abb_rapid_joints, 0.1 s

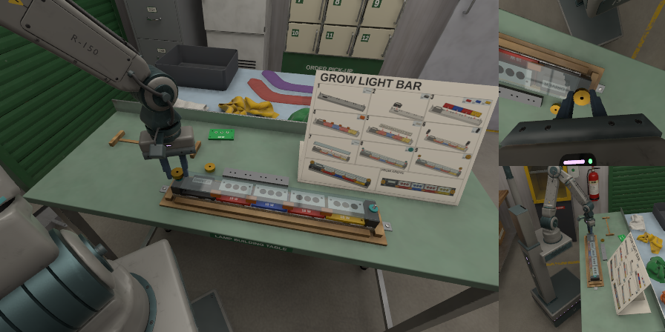R joints -23 22 -71 138 35 40 122, 308 -201 81, 0 0 -100, 27 96 0, 29. Torso joints 496. Base. Camera -132 -162 509, 62 -35 -71, -48 -88 1
MoveAbsJ [-23.5,22.4,-70.9,137.8,34.6,39.9,122.0], vmax, fine, tool0;
g_MoveTo 28.8;
Set_torso [496.4];
Set_base [0.0,0.0,0.0];

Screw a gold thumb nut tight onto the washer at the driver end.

MoveAbsJ [-24.2,23.7,-72.3,137.8,36.4,40.7,126.7], vmax, fine, tool0;
g_MoveTo 20.7;
